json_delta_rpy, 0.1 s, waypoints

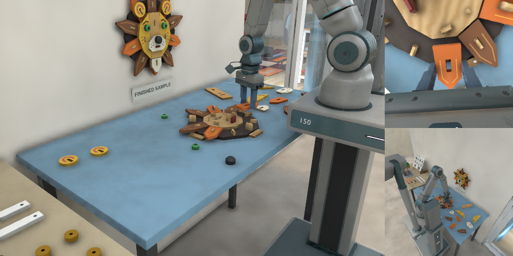R 44 -341 880, -1 0 -100, -35 -94 0, 45. Base. Camera 1118 274 1302, -71 -59 -39, -64 77 -1

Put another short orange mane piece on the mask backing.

{"arm": {"position": {"x": 3.1, "y": 2.5, "z": -8.0}, "rotation": {"roll": 0.1, "pitch": -0.2, "yaw": 0.2}, "grip": 0.32}}
